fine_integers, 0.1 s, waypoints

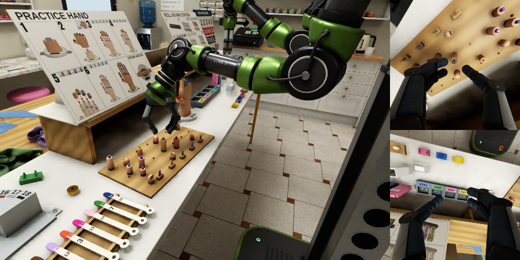R 482 -373 273, -1 0 -100, -31 95 0, 45, tips 0 -31 146, 12 31 147, -12 31 147. L 516 166 92, -1 0 -100, 73 69 -1, 27, tips 0 22 146, 12 -21 147, -12 -21 147. Base. Camera 171 727 433, 34 -82 -46, -92 -40 4
48176,-37279,27279,4900,-30956,-22,4505,0,-3143,14552,1151,3072,14682,-1152,3072,14682,51640,16567,9219,-12388,-28764,92,2654,0,2228,14570,1151,-2130,14671,-1152,-2141,14683,0,0,0

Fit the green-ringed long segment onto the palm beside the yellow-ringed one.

48195,-37354,27237,4899,-30952,-6,4387,0,-3131,14575,1152,3030,14721,-1151,3030,14721,51793,16535,8867,-12501,-28741,47,2677,0,2221,14574,1152,-2184,14631,-1151,-2168,14589,14,-49,3
